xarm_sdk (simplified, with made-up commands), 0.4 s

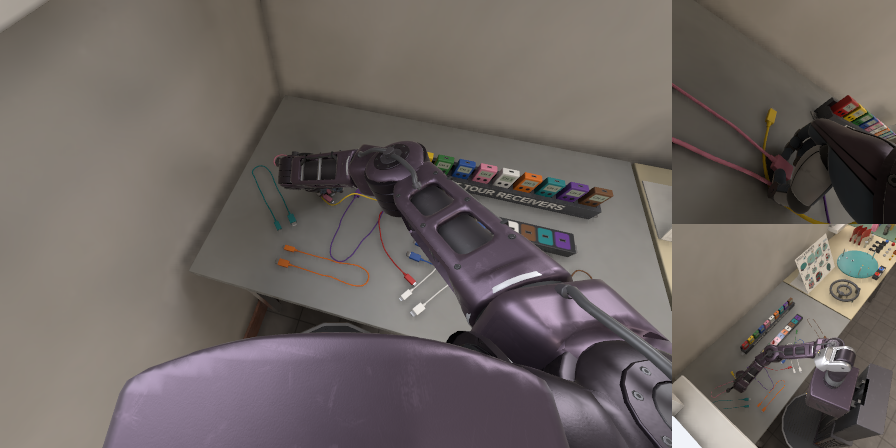R 542 19 801, 2 -1 -100, 62 -78 2, 6, tips 15 25 90, 16 50 92, 5 37 59, -8 34 52, -17 33 48. Base. Head 0 63. Camera 114 -1 1433, 45 0 -89, 0 -100 0
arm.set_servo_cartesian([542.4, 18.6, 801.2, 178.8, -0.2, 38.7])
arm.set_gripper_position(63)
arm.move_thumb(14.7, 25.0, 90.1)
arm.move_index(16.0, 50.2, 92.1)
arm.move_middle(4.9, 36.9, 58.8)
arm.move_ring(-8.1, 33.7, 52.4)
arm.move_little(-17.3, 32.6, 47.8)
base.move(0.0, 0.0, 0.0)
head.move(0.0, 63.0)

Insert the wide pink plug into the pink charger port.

arm.set_servo_cartesian([542.3, 18.5, 828.0, 178.7, -0.1, 38.7])
arm.set_gripper_position(0)
arm.move_thumb(14.7, 27.9, 89.5)
arm.move_index(15.9, 45.6, 90.1)
arm.move_middle(4.9, 36.9, 55.0)
arm.move_ring(-8.1, 33.7, 49.8)
arm.move_little(-17.3, 33.0, 45.1)
head.move(0.1, 62.9)
